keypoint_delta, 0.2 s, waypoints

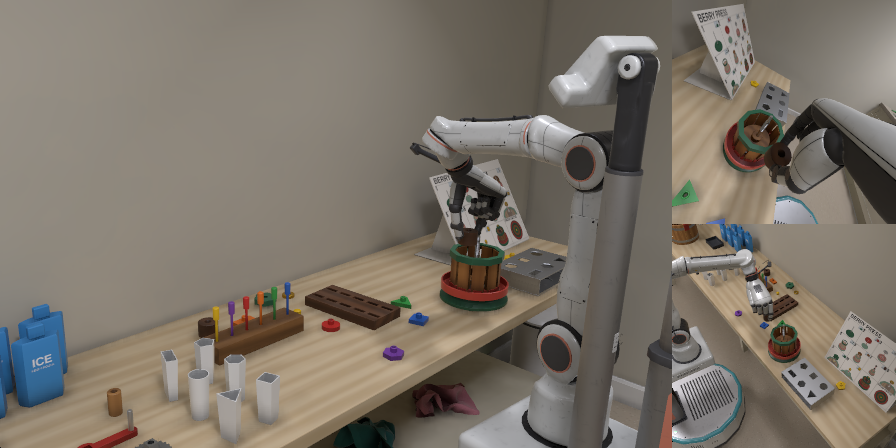R 345 506 1640, -2 100 7, 82 -3 56, 24, tips 21 35 176, 21 97 177, 9 64 89, -14 61 80, -31 59 72. Base. Camera 734, 1 29 96, 100 -2 0

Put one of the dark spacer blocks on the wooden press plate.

R521479542513499514489499495t502523494i503478494m500500500r500500499l501500500 B500500500
